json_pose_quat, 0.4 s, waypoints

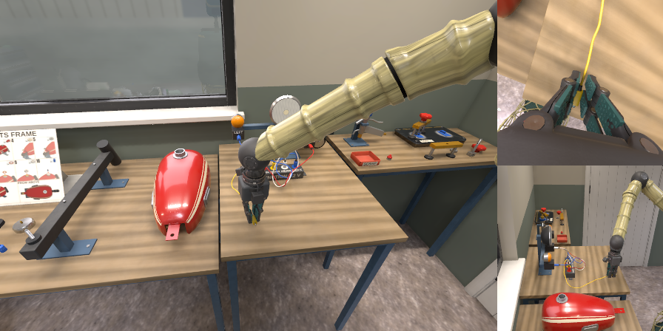R 631 2 61, 5 2 -100, 30 -96 -1, 13. Camera 139 2 592, 82 2 -57, 2 -100 0
{"arm": {"position": [0.631, 0.002, 0.061], "rotation": [0.007, -0.988, -0.150, -0.026], "gripper": 0.013}}

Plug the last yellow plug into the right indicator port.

{"arm": {"position": [0.671, -0.039, 0.147], "rotation": [0.035, -0.993, 0.038, -0.109], "gripper": 0.000}}
